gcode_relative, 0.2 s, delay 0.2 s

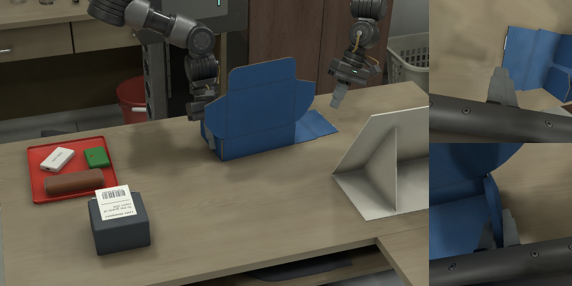R 606 -107 28, 47 2 -88, 5 -100 0, 9. L 558 272 48, 15 -43 -89, -2 -90 43, 0. Base. Camera 2052 -632 1045, -79 28 -55, 34 94 0

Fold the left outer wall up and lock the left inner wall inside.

T1 G91 G1 X-0.1 Y-1.9 Z0.1 A3.1 B0.0 C0.0 S0.0
T2 G91 G1 X0.2 Y-1.9 Z-14.6 A0.0 B0.0 C0.0 S0.3
